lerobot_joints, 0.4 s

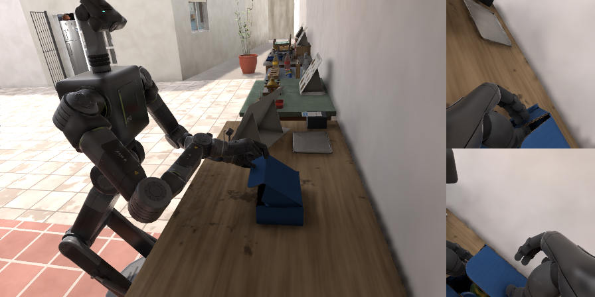R joints 48 26 -75 110 -19 -68 76, 518 -1 171, 60 13 -79, 77 16 61, 40, tips 15 20 124, 23 74 126, 6 74 125, -10 40 66, -22 39 60. L joints 18 18 -45 97 -36 -53 159, 553 80 101, 79 -57 -23, -52 -82 24, 6, tips 15 -38 123, 24 -58 125, 7 -59 125, -10 -42 58, -22 -40 53. Torso joints 343. Base. Camera 543 -944 664, -15 90 -42, 99 12 -8
{"right_j1.pos": 47.5, "right_j2.pos": 25.9, "right_j3.pos": -75.5, "right_j4.pos": 110.0, "right_j5.pos": -19.0, "right_j6.pos": -67.6, "right_j7.pos": 76.5, "right_grip.pos": 41, "right_thumb_x.pos": 15.2, "right_thumb_y.pos": 19.6, "right_thumb_z.pos": 124.5, "right_index_x.pos": 23.5, "right_index_y.pos": 74.2, "right_index_z.pos": 125.8, "right_middle_x.pos": 6.4, "right_middle_y.pos": 74.5, "right_middle_z.pos": 125.4, "right_ring_x.pos": -10.0, "right_ring_y.pos": 40.5, "right_ring_z.pos": 66.2, "right_little_x.pos": -21.6, "right_little_y.pos": 39.1, "right_little_z.pos": 59.5, "left_j1.pos": 17.7, "left_j2.pos": 18.1, "left_j3.pos": -44.9, "left_j4.pos": 96.5, "left_j5.pos": -35.6, "left_j6.pos": -52.7, "left_j7.pos": 159.4, "left_grip.pos": 6, "left_thumb_x.pos": 15.1, "left_thumb_y.pos": -37.6, "left_thumb_z.pos": 123.4, "left_index_x.pos": 23.6, "left_index_y.pos": -57.9, "left_index_z.pos": 125.0, "left_middle_x.pos": 6.5, "left_middle_y.pos": -58.8, "left_middle_z.pos": 125.1, "left_ring_x.pos": -9.8, "left_ring_y.pos": -42.2, "left_ring_z.pos": 58.5, "left_little_x.pos": -21.7, "left_little_y.pos": -40.3, "left_little_z.pos": 53.1, "t1.pos": 342.7, "forward.pos": 0.0, "left.pos": 0.0, "turn_left.pos": 0.0}

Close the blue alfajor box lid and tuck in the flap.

{"right_j1.pos": 47.5, "right_j2.pos": 25.9, "right_j3.pos": -75.5, "right_j4.pos": 109.9, "right_j5.pos": -19.2, "right_j6.pos": -67.5, "right_j7.pos": 76.6, "right_grip.pos": 44, "right_thumb_x.pos": 15.6, "right_thumb_y.pos": 17.8, "right_thumb_z.pos": 124.2, "right_index_x.pos": 23.5, "right_index_y.pos": 73.6, "right_index_z.pos": 125.8, "right_middle_x.pos": 6.4, "right_middle_y.pos": 73.7, "right_middle_z.pos": 125.3, "right_ring_x.pos": -10.0, "right_ring_y.pos": 40.5, "right_ring_z.pos": 65.9, "right_little_x.pos": -21.4, "right_little_y.pos": 39.1, "right_little_z.pos": 59.5, "left_j1.pos": 17.7, "left_j2.pos": 18.2, "left_j3.pos": -44.9, "left_j4.pos": 96.6, "left_j5.pos": -35.5, "left_j6.pos": -52.5, "left_j7.pos": 159.5, "left_grip.pos": 11, "left_thumb_x.pos": 15.3, "left_thumb_y.pos": -34.9, "left_thumb_z.pos": 123.5, "left_index_x.pos": 23.4, "left_index_y.pos": -60.2, "left_index_z.pos": 125.3, "left_middle_x.pos": 6.6, "left_middle_y.pos": -61.7, "left_middle_z.pos": 125.3, "left_ring_x.pos": -9.9, "left_ring_y.pos": -42.2, "left_ring_z.pos": 58.4, "left_little_x.pos": -21.2, "left_little_y.pos": -40.8, "left_little_z.pos": 52.8, "t1.pos": 342.7, "forward.pos": 0.0, "left.pos": 0.1, "turn_left.pos": 0.0}
